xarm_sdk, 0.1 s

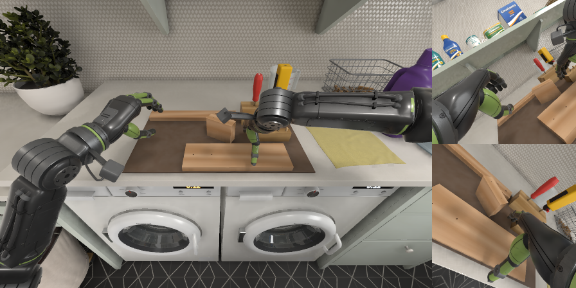R 529 -106 59, 1 -2 -100, 100 0 1, 96, tips 15 -27 114, 21 120 115, 4 121 116, -13 122 112, -28 117 93. L 492 157 181, 69 -34 -64, -58 27 -77, 42, tips 15 -18 124, 21 -75 125, 4 -76 125, -12 -76 122, -28 -78 109. Base. Head 0 41. Camera 107 0 439, 75 0 -66, 0 -100 0
right.set_servo_cartesian([529.5, -105.6, 59.0, 179.6, 1.0, 90.1])
right.set_gripper_position(850)
right.move_thumb(15.1, -27.0, 114.2)
right.move_index(20.9, 120.4, 115.0)
right.move_middle(4.1, 121.3, 115.8)
right.move_ring(-12.8, 121.5, 112.3)
right.move_little(-28.3, 116.7, 92.6)
left.set_servo_cartesian([491.6, 156.8, 181.2, -129.7, -0.6, -115.5])
left.set_gripper_position(375)
left.move_thumb(15.0, -18.2, 124.4)
left.move_index(20.8, -75.5, 125.1)
left.move_middle(4.2, -75.5, 124.9)
left.move_ring(-12.4, -75.6, 122.0)
left.move_little(-27.6, -77.9, 109.5)
base.move(0.0, 0.0, 0.0)
head.move(0.0, 41.2)

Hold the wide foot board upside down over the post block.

right.set_servo_cartesian([527.6, -106.2, 44.9, 179.7, 1.0, 89.9])
right.move_thumb(15.2, -27.3, 114.4)
right.move_index(20.8, 120.5, 114.9)
right.move_middle(4.1, 121.3, 115.7)
right.move_ring(-12.7, 121.6, 112.3)
right.move_little(-28.5, 118.4, 91.7)
left.set_gripper_position(377)
left.move_thumb(15.1, -17.9, 124.4)
left.move_index(20.8, -75.6, 125.1)
left.move_middle(3.4, -75.7, 125.4)
left.move_ring(-12.4, -75.4, 122.0)
base.move(0.0, -0.1, 0.0)
head.move(-0.2, 41.2)
